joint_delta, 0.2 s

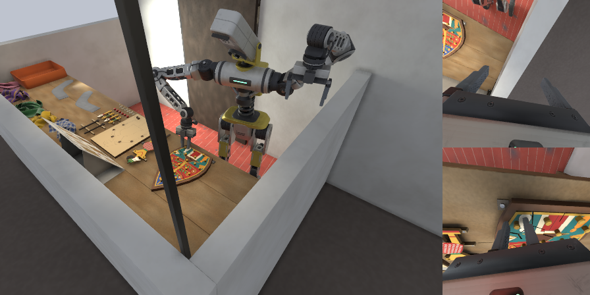R joints 64 75 -113 134 -151 58 -103, 290 -265 36, 30 2 -95, -7 100 0, 28. L joints -13 138 35 80 136 -108 19, 376 339 539, 0 0 -100, 0 100 0, 110. Torso joints 471. Base. Camera 1174 378 960, -68 -31 -66, -41 91 -1

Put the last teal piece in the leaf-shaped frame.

R503502501501505501497500 L500500500500500500500500 B500500500
